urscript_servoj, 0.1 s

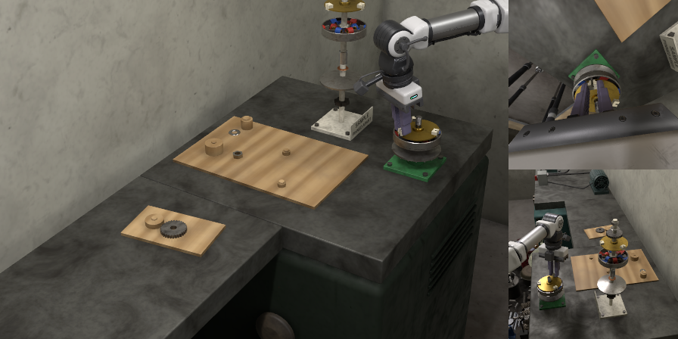R joints 77 106 -83 121 -74 98 -3, 604 -132 974, -12 -15 -98, 74 -67 1, 15. Torso joints 616. Base. Camera 302 1465 1856, 33 -79 -52, -93 -37 -3
servoj([1.3472, 1.8469, -1.4495, 2.1162, -1.2925, 1.7174, -0.0607])
rq_move(220)
set_torso([0.616])
set_base([0.000, 0.000, 0.0000])

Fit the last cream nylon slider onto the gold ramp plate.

servoj([1.3474, 1.8466, -1.4468, 2.1161, -1.2903, 1.7157, -0.0605])
rq_move(233)
set_base([0.000, 0.000, -0.0002])
